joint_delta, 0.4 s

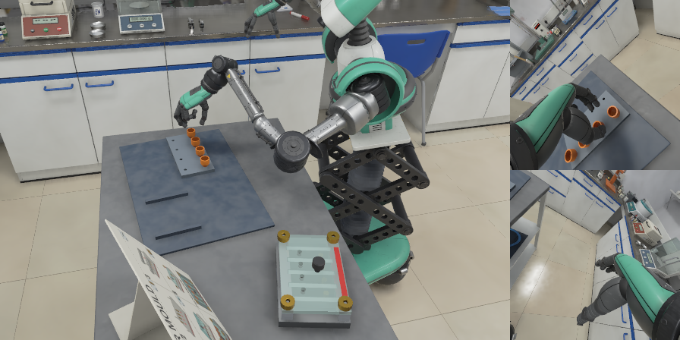R joints 16 79 38 137 86 -99 40, 390 -309 206, 0 0 -100, 100 0 0, 96, tips 15 -12 123, 21 106 124, 4 106 125, -13 107 122, -28 104 102. L joints 76 38 -48 104 41 -97 52, 603 161 93, -1 0 -100, -99 -15 1, 38, tips 15 -20 124, 23 -73 125, 6 -74 125, -10 -40 66, -22 -39 60. Torso joints 161. Base. Camera 397 1369 844, 0 -79 -61, -100 -2 3

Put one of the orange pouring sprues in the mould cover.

R500499500500500500500500 L491466477467468531505501t500500500m500500499r500500500l500500500 B500500500
